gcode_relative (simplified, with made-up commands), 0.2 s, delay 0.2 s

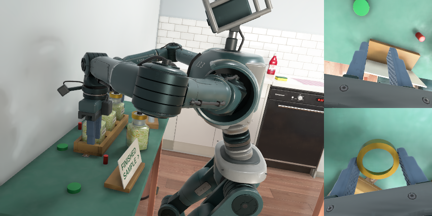R 507 -322 56, 0 0 -100, -62 -79 0, 59. L 393 273 151, 0 0 -100, 0 -100 0, 30. Base. Camera 145 936 485, 9 -95 -31, -98 -13 11

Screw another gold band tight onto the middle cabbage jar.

T1 G91 G1 X-12.4 Y16.6 Z41.5 A0.0 B0.3 C4.8 S50.8
